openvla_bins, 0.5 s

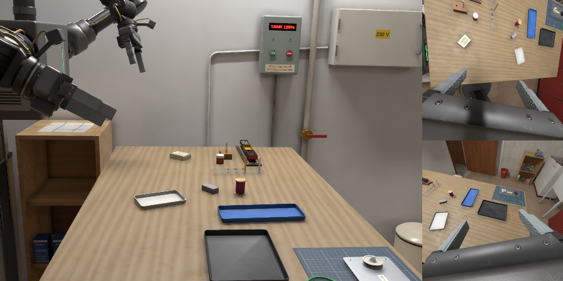R -198 -45 754, 83 46 32, 39 -6 -92, 110. L -255 -263 1437, 26 96 -10, -11 -7 -99, 110. Base. Camera 451, 3 -97 -24

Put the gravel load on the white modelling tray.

129 128 129 128 128 128 255 128 128 128 128 128 128 255 128 128 159
